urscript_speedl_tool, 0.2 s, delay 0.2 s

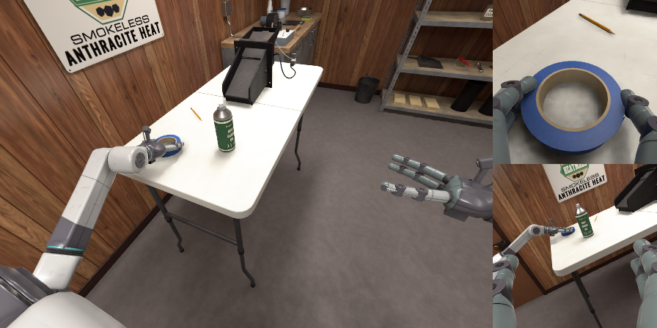R 296 344 309, -79 7 61, 59 31 74, 126, tips 0 -75 146, 12 74 147, -12 74 147. L -339 512 653, 7 47 88, 100 0 -8, 99, tips 0 60 148, 12 -51 148, -12 -62 147. Camera 540, -3 70 72, 100 5 0

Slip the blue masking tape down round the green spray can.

speedl(in_tool([0.000, 0.000, 0.000, 0.00, 0.00, 0.00]), a=5) # right
rq_move(0) # right
set_thumb([0.000, 0.000, 0.000]) # right
set_index([0.000, 0.000, 0.000]) # right
set_middle([0.000, 0.000, 0.000]) # right
speedl(in_tool([0.076, 0.000, -0.044, 0.00, 0.00, 0.00]), a=5) # left
rq_move(84) # left
set_thumb([0.000, 0.005, 0.002]) # left
set_index([0.000, 0.000, 0.000]) # left
set_middle([0.000, 0.005, 0.000]) # left
